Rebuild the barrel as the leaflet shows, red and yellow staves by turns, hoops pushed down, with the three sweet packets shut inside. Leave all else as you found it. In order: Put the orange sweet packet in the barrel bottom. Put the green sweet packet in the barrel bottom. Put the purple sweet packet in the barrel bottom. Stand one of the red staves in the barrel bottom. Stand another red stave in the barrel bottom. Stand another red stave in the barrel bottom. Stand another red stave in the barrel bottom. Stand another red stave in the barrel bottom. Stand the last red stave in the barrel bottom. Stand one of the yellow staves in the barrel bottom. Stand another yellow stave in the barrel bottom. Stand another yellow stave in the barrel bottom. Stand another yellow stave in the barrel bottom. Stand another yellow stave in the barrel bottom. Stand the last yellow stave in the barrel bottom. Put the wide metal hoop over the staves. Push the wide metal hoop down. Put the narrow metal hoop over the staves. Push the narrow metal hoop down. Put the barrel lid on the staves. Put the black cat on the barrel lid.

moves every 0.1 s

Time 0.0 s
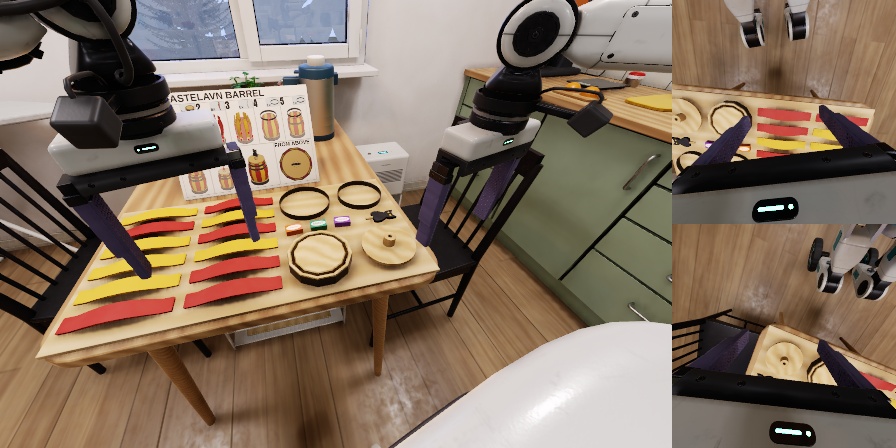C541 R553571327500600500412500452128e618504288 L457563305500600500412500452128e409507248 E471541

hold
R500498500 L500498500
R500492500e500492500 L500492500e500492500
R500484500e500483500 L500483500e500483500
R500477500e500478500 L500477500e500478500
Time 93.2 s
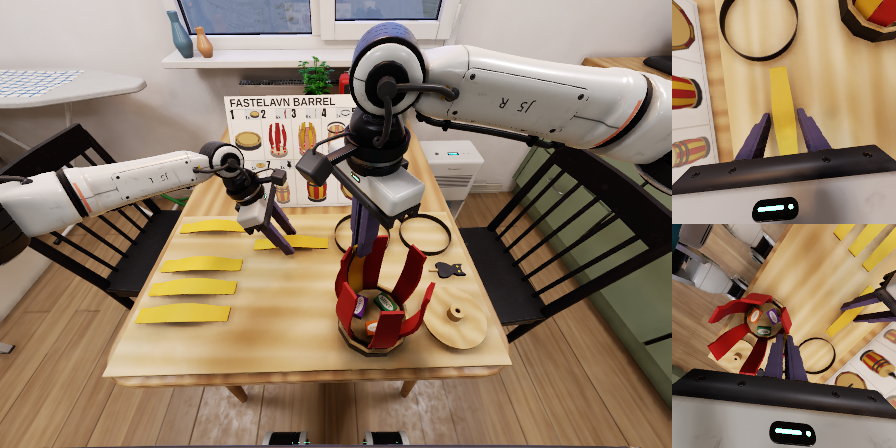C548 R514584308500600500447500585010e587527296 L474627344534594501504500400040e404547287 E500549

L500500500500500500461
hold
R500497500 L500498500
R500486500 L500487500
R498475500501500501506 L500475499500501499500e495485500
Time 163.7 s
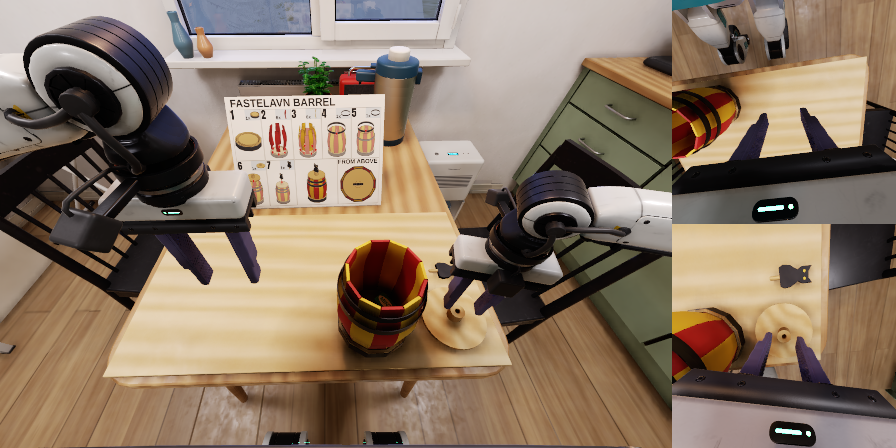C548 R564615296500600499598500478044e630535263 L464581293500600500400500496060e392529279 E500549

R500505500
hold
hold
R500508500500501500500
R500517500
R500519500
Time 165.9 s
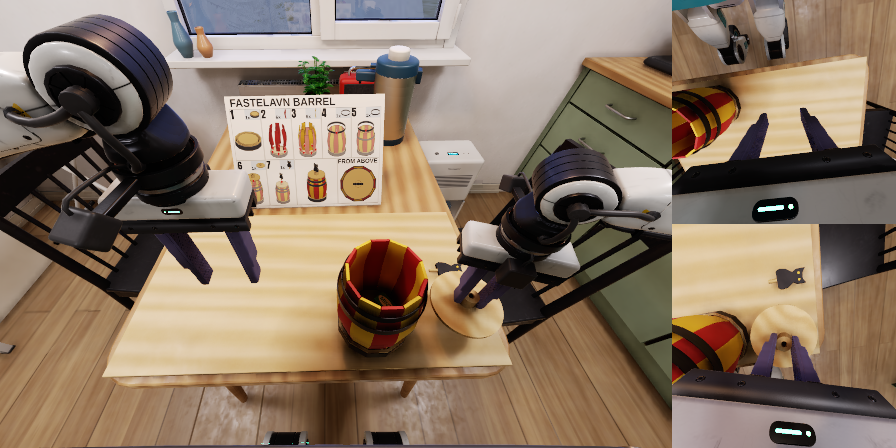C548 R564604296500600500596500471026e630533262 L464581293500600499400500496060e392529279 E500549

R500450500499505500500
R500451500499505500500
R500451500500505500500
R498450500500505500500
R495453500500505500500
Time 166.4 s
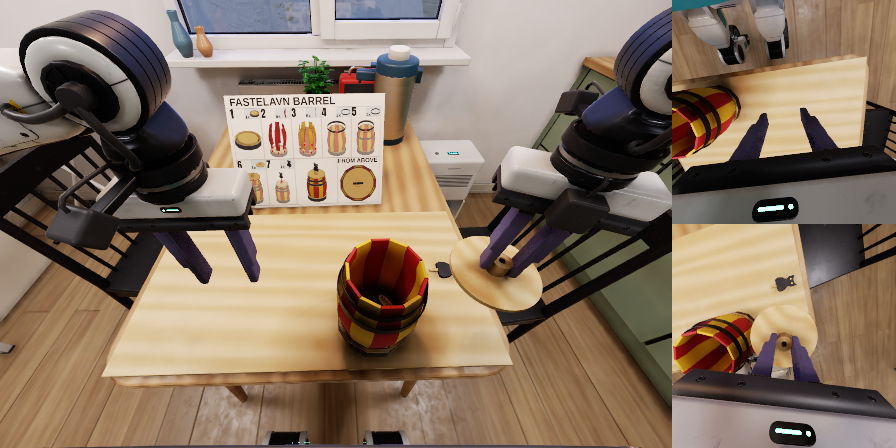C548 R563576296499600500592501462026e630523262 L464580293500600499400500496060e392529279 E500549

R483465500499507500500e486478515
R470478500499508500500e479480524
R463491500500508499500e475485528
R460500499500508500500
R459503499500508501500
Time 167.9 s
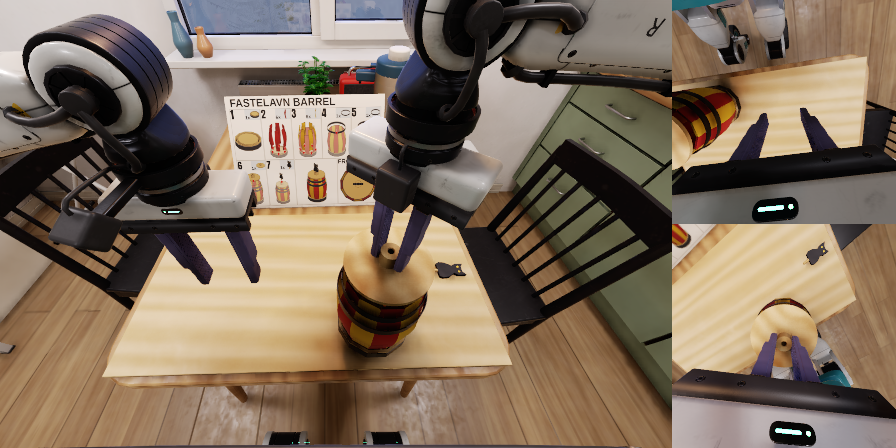C548 R522571295500600500576500436026e596510288 L464581293500600500400500496060e392529279 E500549

R500505499
R500511499501499500500
R500512500
R500511500
hold
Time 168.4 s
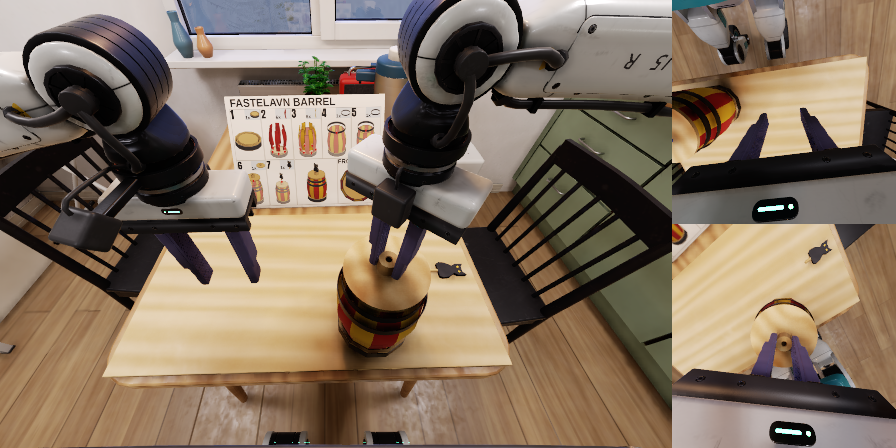C548 R522576295500600500577500436026e597512289 L464581293500600500400500496060e392529279 E500549

R500503500
hold
hold
R500503500500500500520
hold
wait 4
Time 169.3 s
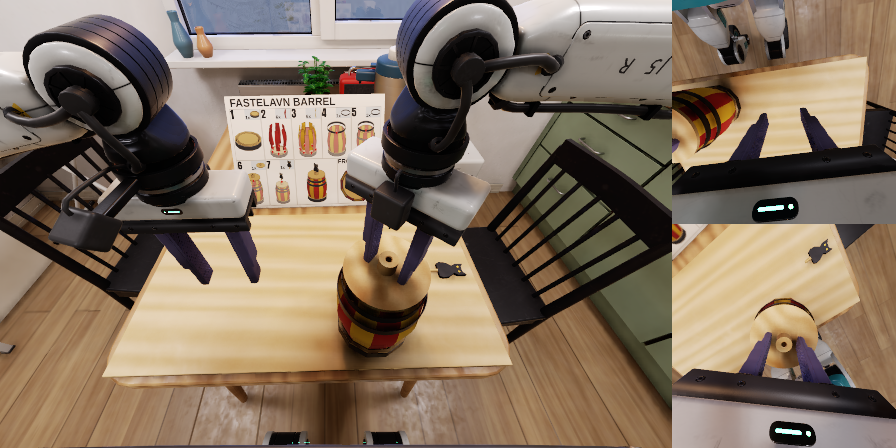C548 R522577295500600500577500436046e597512289 L464581293500600499400500496060e392529279 E500549

R501492500500501500510
R503478502
R513475509500505500500
R529486519500513500500
R541496526500517500500
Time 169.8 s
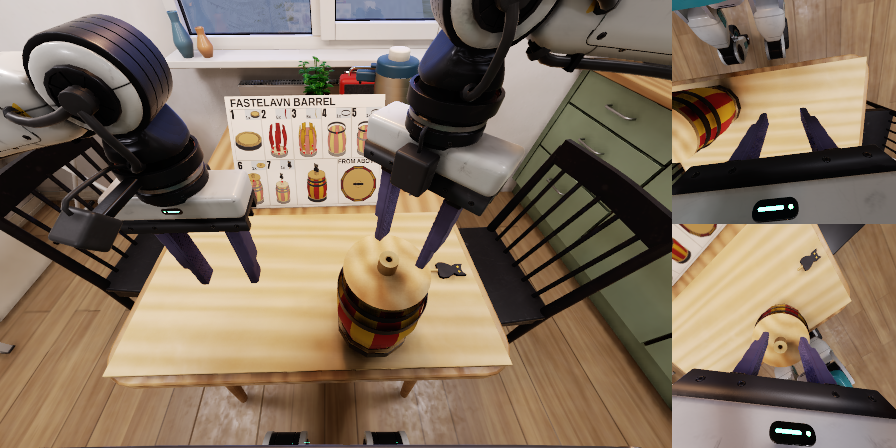C548 R528569300500600500570500429056e602510286 L464581293500600500400500496060e392529279 E500549

R545501529500518500500e531506481
R544503528500519500500e527505481
R543505528500519500500
R540515526500518499500
R534528522500517499500
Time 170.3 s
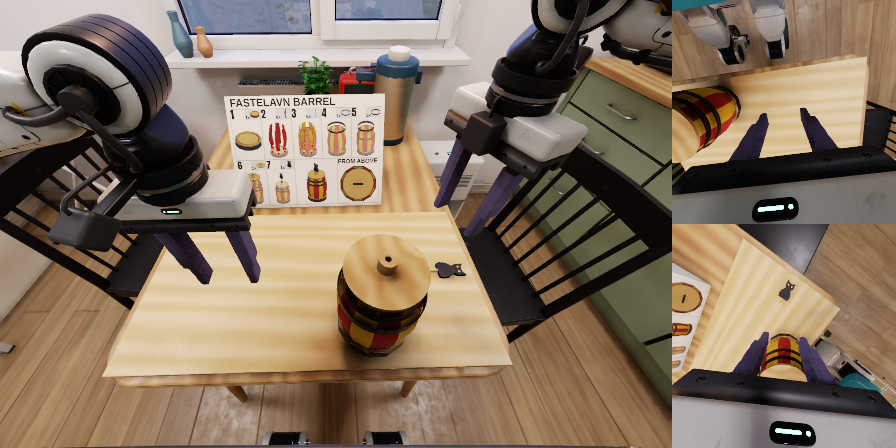C548 R552572315499600500541500409056e616514276 L464581293500600500400500496060e392529279 E500549

R525540517501514499500
R517548511501512500500
R512551508500510500500
R512551508500510499500
R511552508501510500500e502517500
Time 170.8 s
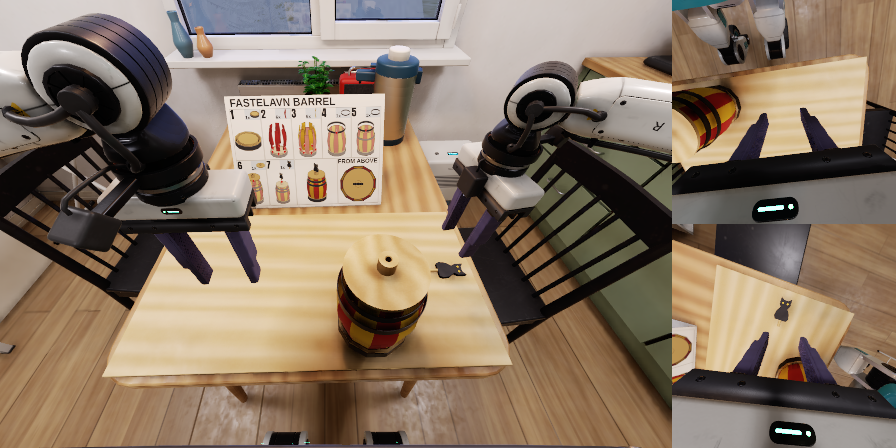C548 R562598322500600499518499402056e620526275 L464581293500600500400500496060e392529279 E500549

R511552507501510500500
R510546506501508500500
R507537505501507500500
R505523503
R502509502500502500500
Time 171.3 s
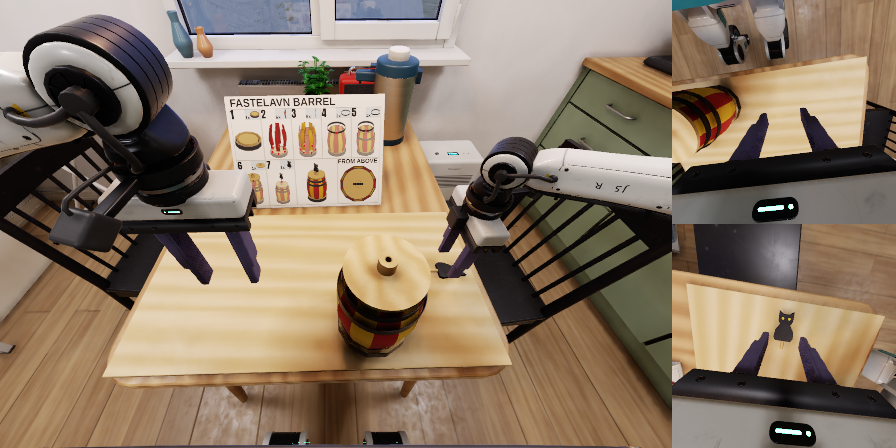C548 R567621325500600500504500400056e620534275 L464581293500600500400500496060e392529279 E500549

hold
hold
hold
hold
R500509500
R500518500
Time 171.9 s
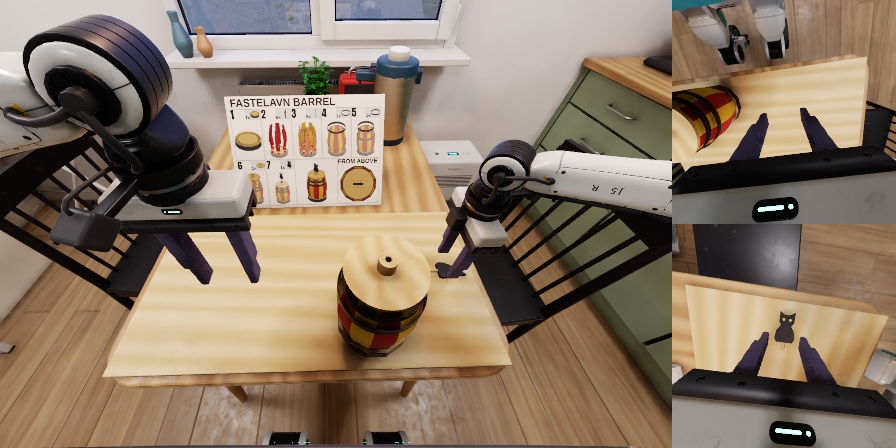C548 R567623325500600500503500400056e620535276 L464581293500600500400500496060e392529279 E500549

R500521499
R500518499501499500500
R501510500
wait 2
R500502500500500500460
R500502500500500500460
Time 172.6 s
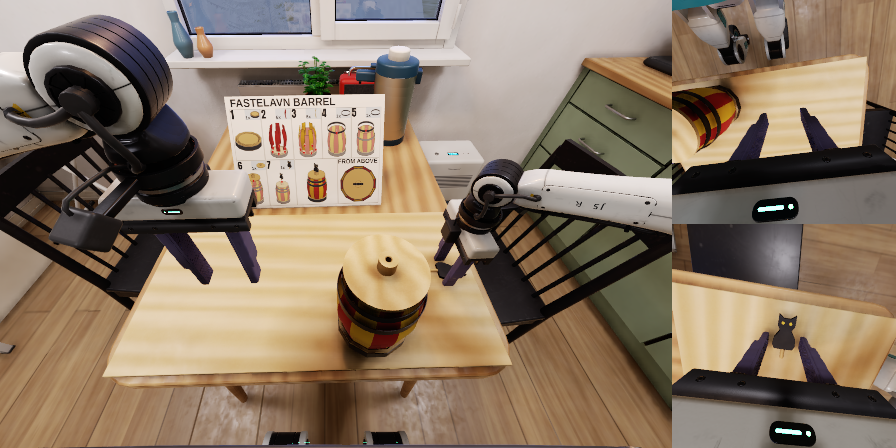C548 R567630325500600500504500400056e619538276 L464581293500600500400500496060e392529279 E500549

R501502500500500500460
hold
R501502501501500500460
hold
R500499501
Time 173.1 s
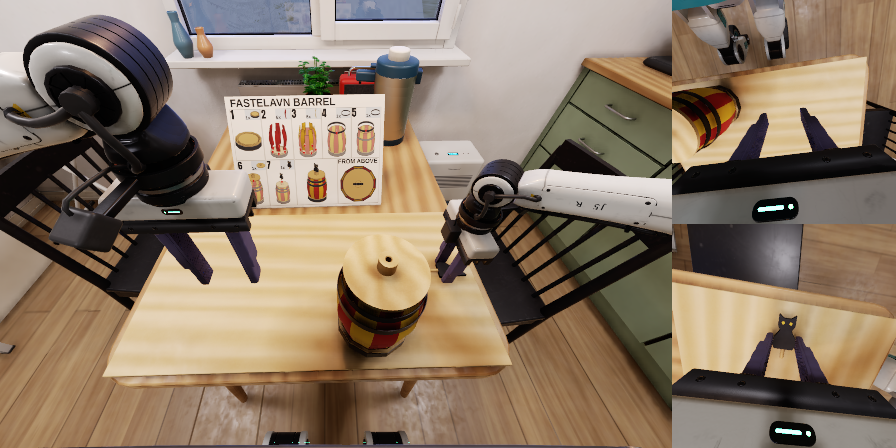C548 R567629325500600500504500400040e619538276 L464581293500600500400500496060e392529280 E500549

R500487500
R500474500
R500469500
R500472500499497500500e502486499
R500484500499479500500e501491500
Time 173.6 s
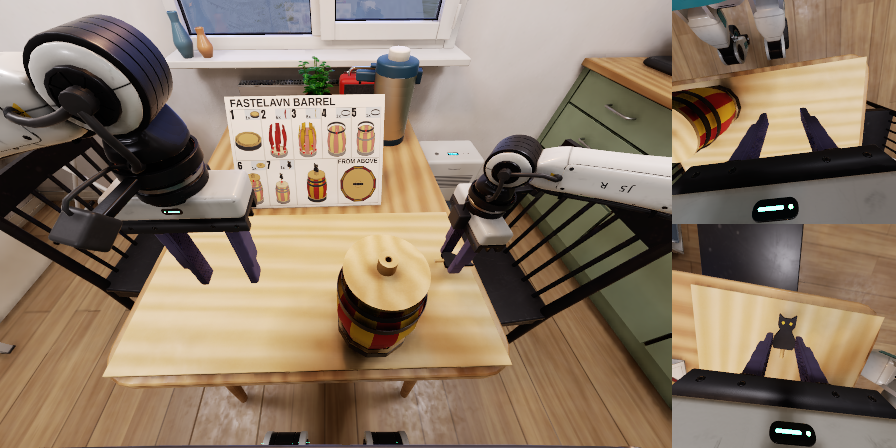C548 R567618325500600501506501400040e621533274 L464581293500600500400500496060e392529279 E500549

R500495500500459500500e500497499
R500500500500451500500e500499500
R500500500500449499500
R500500500500449499500
R500500500500449500500
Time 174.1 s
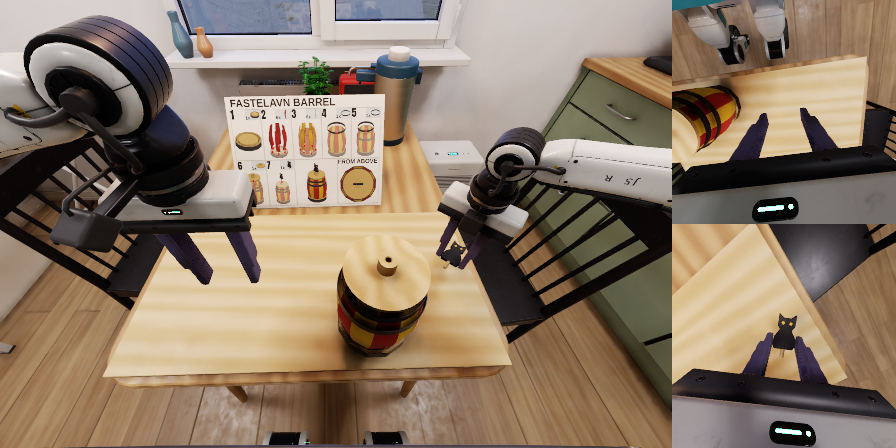C548 R567616325500600500582500442040e621533275 L464581293500600500400500496060e392529279 E500549

R500500500500450500500
R500500500500450500500e501498500
R500500500500449500500
R500500500500449500500
R500500500500449500500
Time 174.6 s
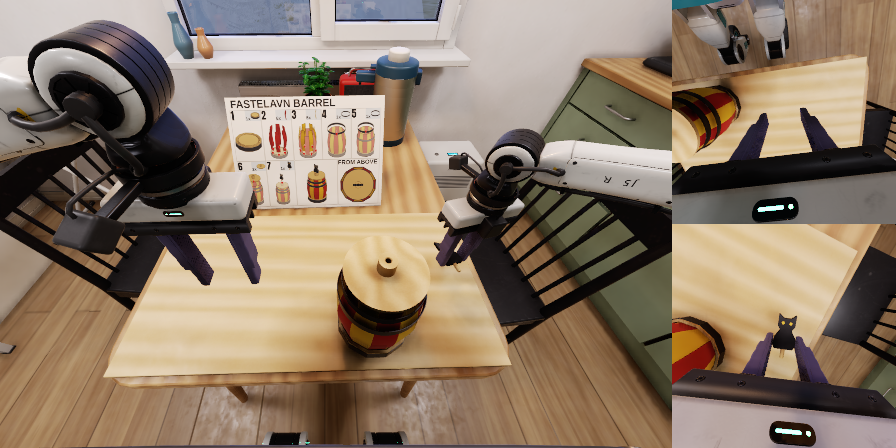C548 R567617325500600500593500536040e621533275 L464582293500600499400500496060e392529279 E500549

R500500500500449500500e500498500 Le500501500
R500500500500449500500
R500500500500449500500
R501500500500449500500
R500499500500453501500
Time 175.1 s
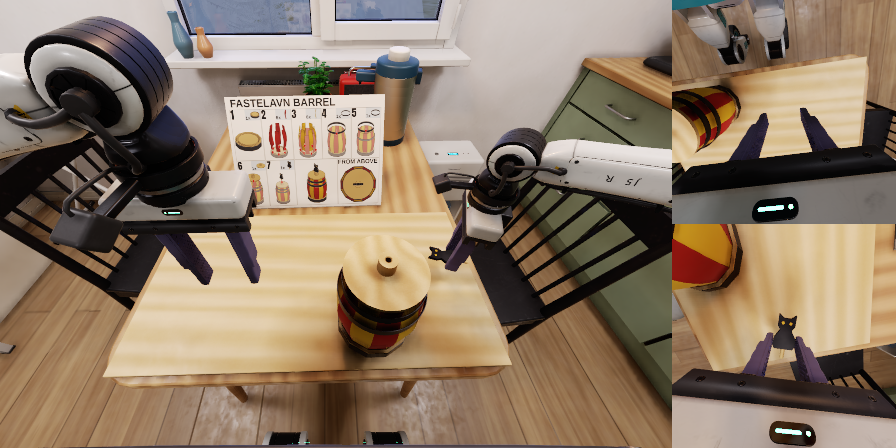C548 R567616325500600500522500598040e621533274 L464581293500600500400500496060e392529279 E500549

R497492499501471504500
R494484497500490509500e509494489 Le500500500
R491476496499499514500
R489472496499500517500
R489470495500500518500
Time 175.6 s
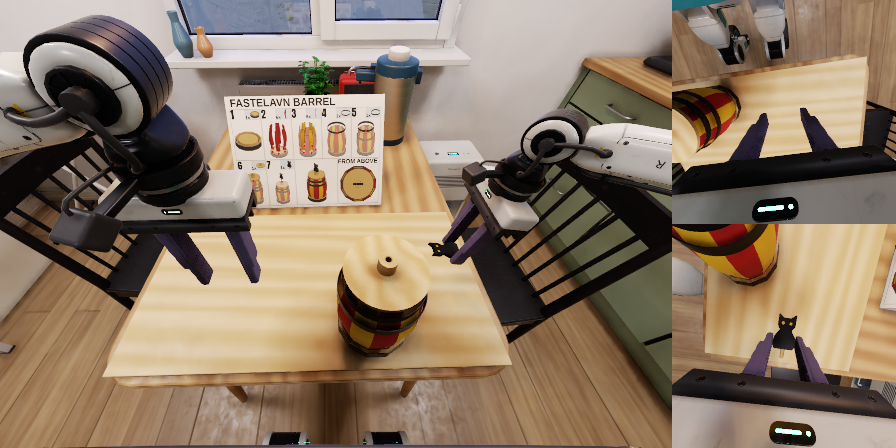C548 R564606323480598500496499600040e627531268 L464581293500600499400500496060e392529279 E500549

R489470495499500518500
R489470495499500518500
R490469496499500518500
R490468495499500518500
R490469495499500518500
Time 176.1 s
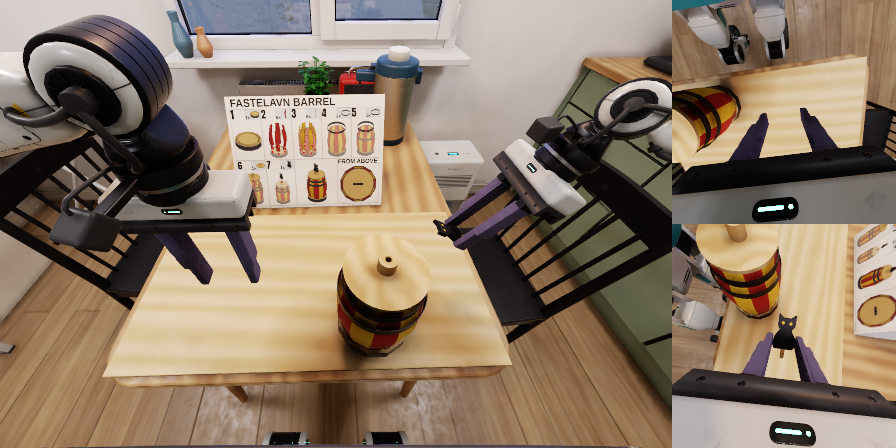C548 R558589321448585499496499600040e633532258 L464581293500600499400500496060e392529279 E500549

R489469495499500518500
R488470494499500518500
R487472493499500518500
R486473491499500518500
R484476490500500518500
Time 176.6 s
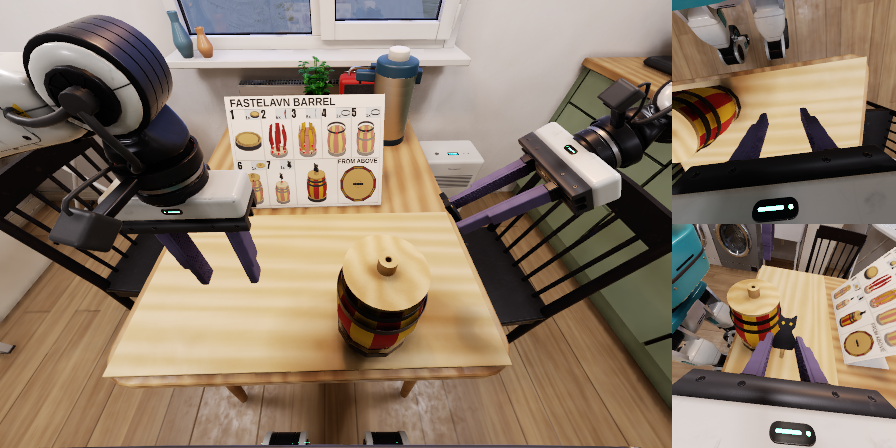C548 R551572317422563498497500600040e636534251 L464581293500600499400500496060e392529279 E500549

R482480489500500517500
R482484488499500516500
R481487486499499515500
R479489484500500515500
R477491483500500515500
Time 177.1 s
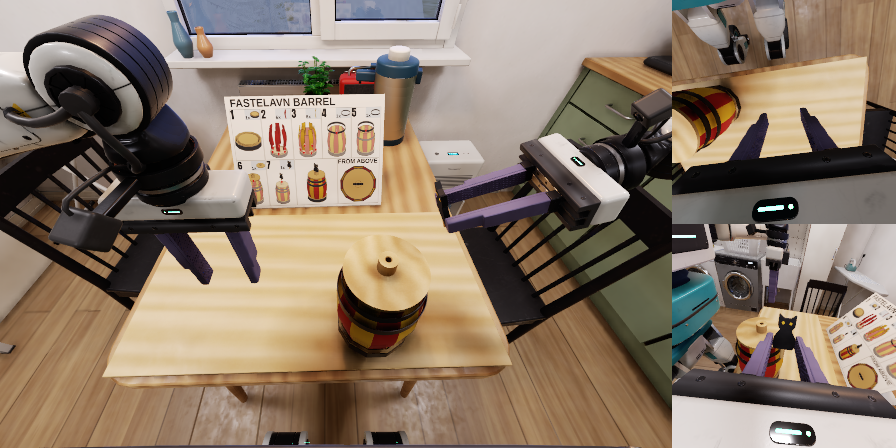C548 R540564309407537497497499600040e638536245 L464581293500600499400500496060e392529279 E500549

R475494482499500515500
R474496481499500514500e501504496
R474497480500500514500e500504498
R474496480500500514500
R477497482499500513500
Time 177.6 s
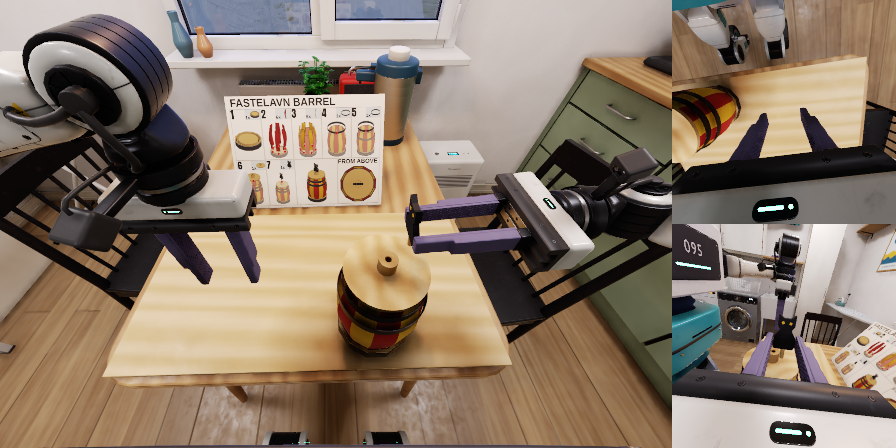C548 R526561299400510497497499600040e638539243 L464581293500600499400500496060e392529279 E500549

R483498486499500510500
R491500492500499505500
R497502497
hold
R500501500500500500500
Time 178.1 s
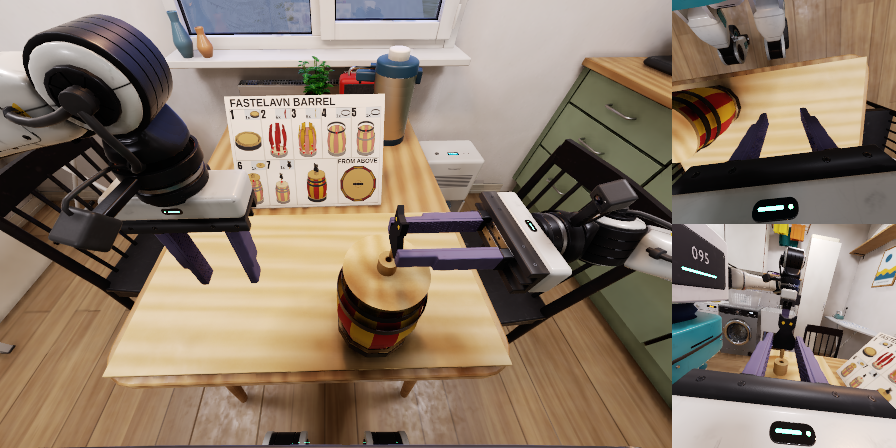C548 R521561295400500496496500600040e638542243 L464581293500600499400500496060e392529279 E500549

hold
hold
R499502501
R499504502
R499505502
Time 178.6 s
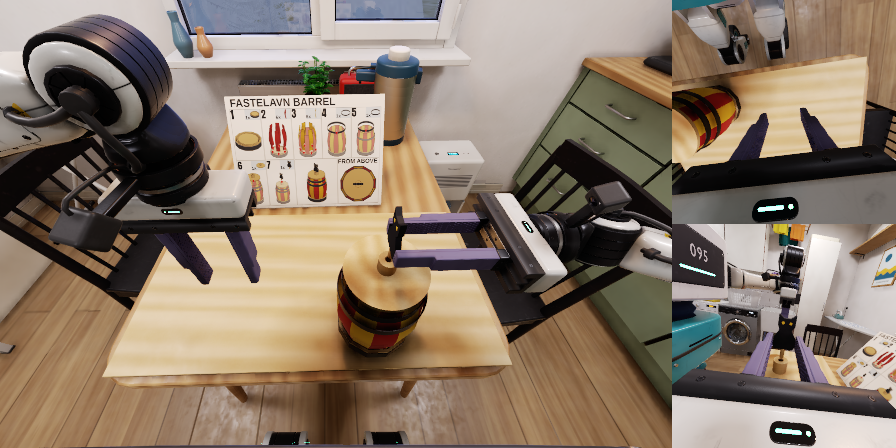C548 R521562295400500496496500600040e638542244 L464581293500600499400500496060e392529279 E500549

R500506500
R500507500
R500508500
R500512500
R500514500
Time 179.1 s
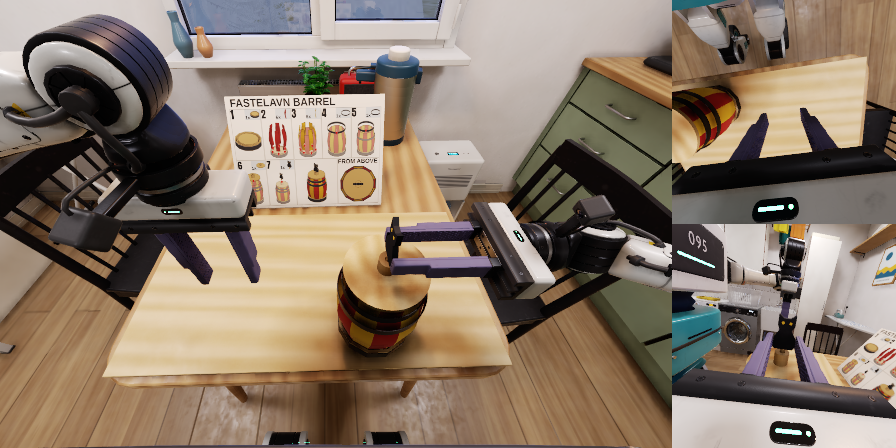C548 R521567295400500496496500600040e637544245 L464581293500600499400500496060e392529279 E500549

R500509500
hold
R500502500500500500500
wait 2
R500502500500500499517
hold
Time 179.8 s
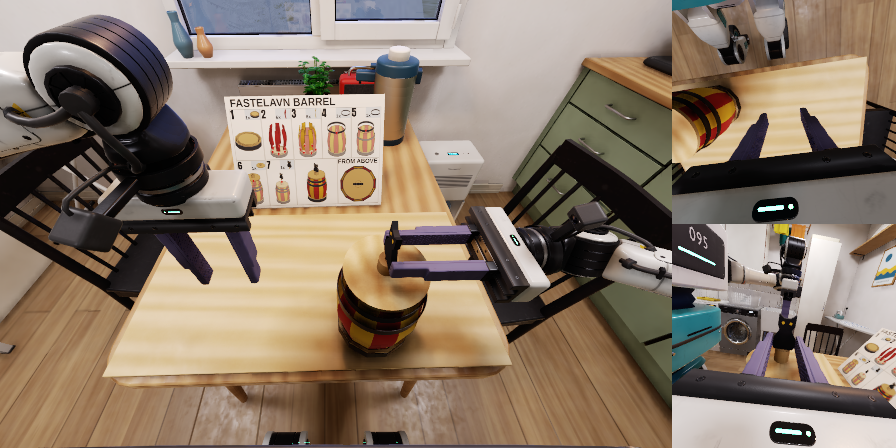C548 R521568295400499496496499600040e637545246 L464581293500600500400500496060e392529279 E500549

hold
hold
hold
hold
R502499500
R513497501
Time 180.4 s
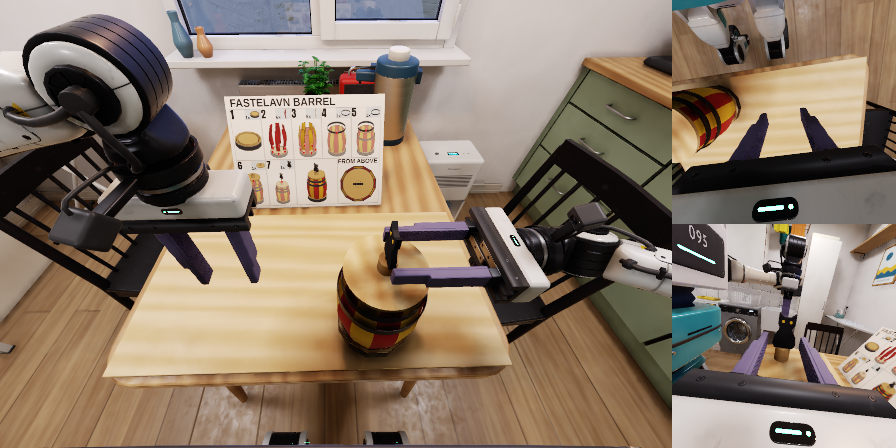C548 R521568295400500496496499600057e637545245 L464581293500600499400500496060e392529279 E500549

R526495501
R537493501
R544492502
R547492502
R546492501
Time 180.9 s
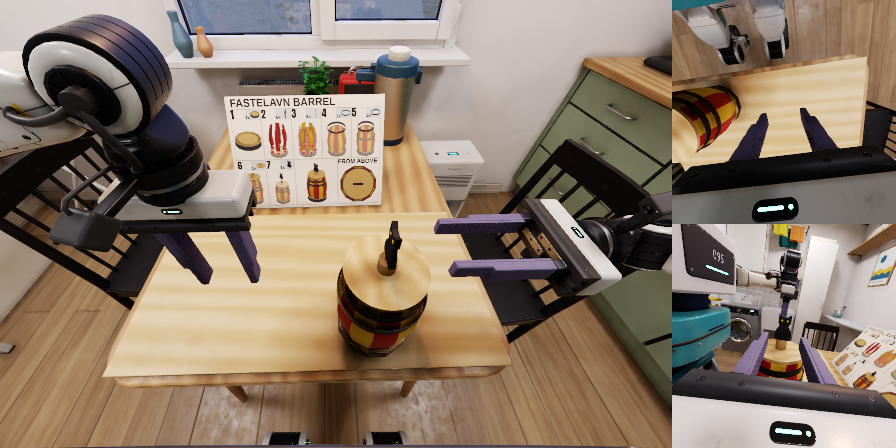C548 R542565296400500497497499600057e640539235 L464581293500600499400500496060e392529279 E500549

R538493500
R528495500
R515497501
hold
hold
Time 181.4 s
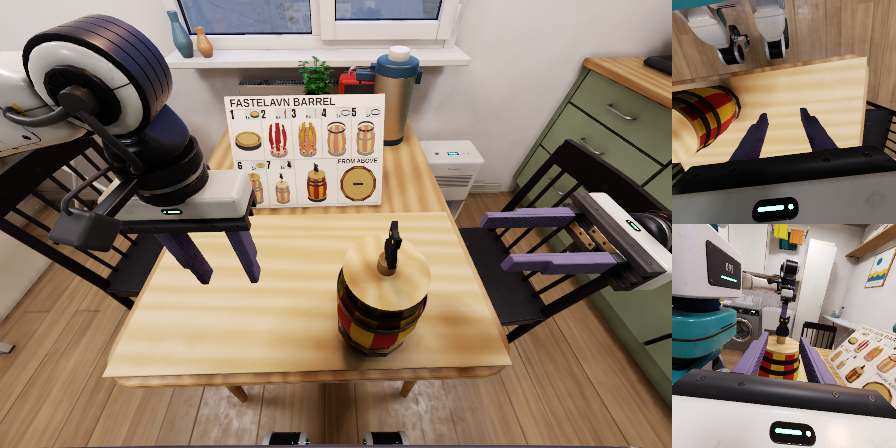C548 R555562296400500497497499600057e641537231 L464581293500600499400500496060e392529279 E500549

hold
hold
hold
hold
hold
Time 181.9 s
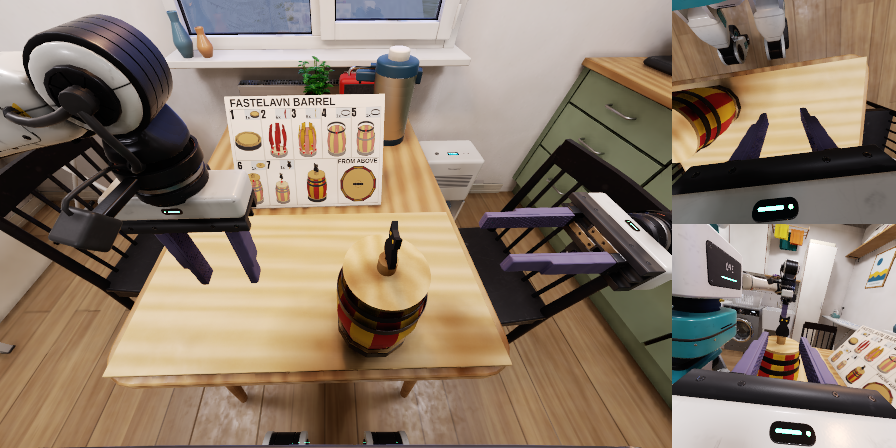C548 R554562296400500496496499600057e641537231 L464581293500600499400500496060e392529279 E500549

hold
hold
hold
hold
hold
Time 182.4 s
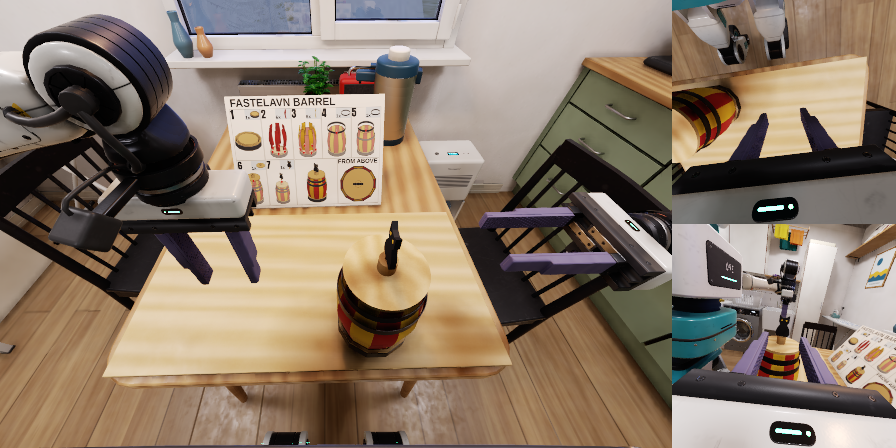C548 R554562296400500496496499600057e641537231 L464581293500600499400500496060e392529279 E500549

done
